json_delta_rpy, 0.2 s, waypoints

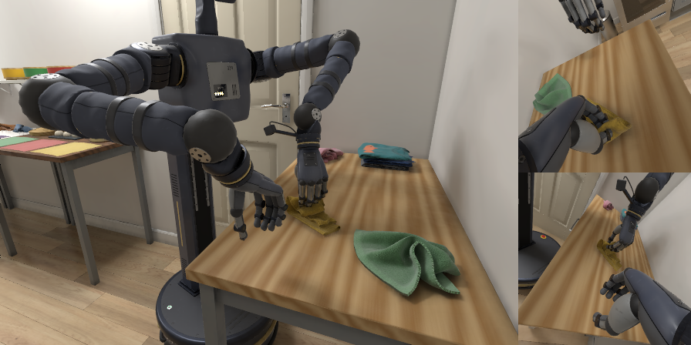R 506 -298 898, -1 0 -100, -8 100 0, 34, tips 15 22 124, 21 71 125, 4 72 125, -13 72 122, -28 74 109. L 448 -34 848, -18 19 -97, -66 70 26, 3, tips 17 -42 122, 21 -60 125, 4 -60 125, -12 -54 122, -28 -56 109. Base. Camera 839 -647 1172, -63 71 -32, 75 66 -2

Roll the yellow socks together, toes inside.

{"right": {"position": {"x": 0.2, "y": 0.1, "z": 0.0}, "rotation": {"roll": 0.1, "pitch": -0.4, "yaw": 0.6}, "grip": 0.35, "thumb": {"thumb_x": 0.1, "thumb_y": -0.4, "thumb_z": 0.1}, "index": {"index_x": 0.0, "index_y": -0.1, "index_z": 0.0}, "middle": {"middle_x": 0.0, "middle_y": 0.1, "middle_z": 0.0}, "ring": {"ring_x": 0.0, "ring_y": 0.1, "ring_z": 0.0}, "little": {"little_x": 0.1, "little_y": 0.2, "little_z": 0.0}}, "left": {"position": {"x": 8.3, "y": -5.9, "z": 5.8}, "rotation": {"roll": 11.4, "pitch": 10.9, "yaw": 6.7}, "grip": 0.00, "thumb": {"thumb_x": 2.8, "thumb_y": -26.3, "thumb_z": -13.7}, "index": {"index_x": -0.9, "index_y": 18.4, "index_z": -7.2}, "middle": {"middle_x": 0.2, "middle_y": 9.4, "middle_z": -3.9}, "ring": {"ring_x": 0.1, "ring_y": -0.1, "ring_z": -0.5}, "little": {"little_x": 0.0, "little_y": 1.0, "little_z": 0.0}}, "base": {"forward": 0.0, "left": 0.0, "turn_left": -0.1}}
